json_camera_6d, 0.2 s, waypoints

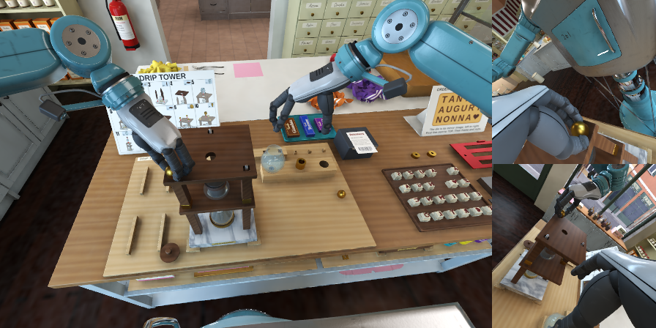R 118 -81 472, 0 63 77, -99 -13 10, 90, tips 15 -7 124, 23 96 127, 7 100 125. L -144 9 420, 3 64 77, -87 -36 33, 19, tips 16 -30 124, 24 -65 125, 6 -64 125. Base. Camera 1437, 0 -63 -78
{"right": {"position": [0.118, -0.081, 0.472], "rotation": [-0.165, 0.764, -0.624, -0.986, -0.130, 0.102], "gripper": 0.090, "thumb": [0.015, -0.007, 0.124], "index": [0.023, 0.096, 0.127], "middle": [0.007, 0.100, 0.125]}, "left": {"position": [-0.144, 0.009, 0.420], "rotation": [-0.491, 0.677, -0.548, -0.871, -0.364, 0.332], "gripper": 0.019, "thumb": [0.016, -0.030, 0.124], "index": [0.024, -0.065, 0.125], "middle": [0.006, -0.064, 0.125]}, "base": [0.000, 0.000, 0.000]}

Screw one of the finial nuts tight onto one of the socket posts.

{"right": {"position": [0.118, -0.081, 0.471], "rotation": [-0.165, 0.764, -0.624, -0.986, -0.131, 0.100], "gripper": 0.090, "thumb": [0.015, -0.006, 0.124], "index": [0.024, 0.100, 0.125], "middle": [0.007, 0.100, 0.125]}, "left": {"position": [-0.143, 0.009, 0.420], "rotation": [-0.847, 0.413, -0.334, -0.531, -0.640, 0.556], "gripper": 0.004, "thumb": [0.016, -0.041, 0.121], "index": [0.023, -0.059, 0.124], "middle": [0.006, -0.058, 0.123]}, "base": [0.000, 0.000, 0.000]}
